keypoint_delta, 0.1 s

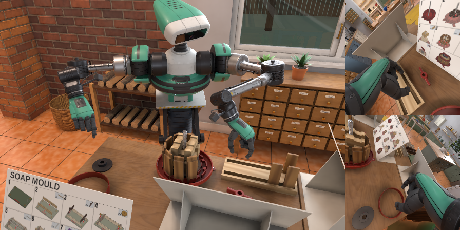R -319 545 806, 1 100 -1, 53 -1 -85, 28, tips 15 17 124, 15 77 125, 6 43 74, -10 40 66, -21 39 60. L 244 620 756, -3 100 -3, -86 -1 51, 27, tips 15 -18 124, 15 -76 125, 6 -44 74, -10 -40 66, -22 -39 59. Base. Camera 1598, -1 51 86, 100 2 0

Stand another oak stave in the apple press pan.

R500500500497500504502500496t500500500i500500500m500500500r500500500l501500500 L561509492502501500507501511t500500500i500500500m500500500r500500500l500500499 B500500500
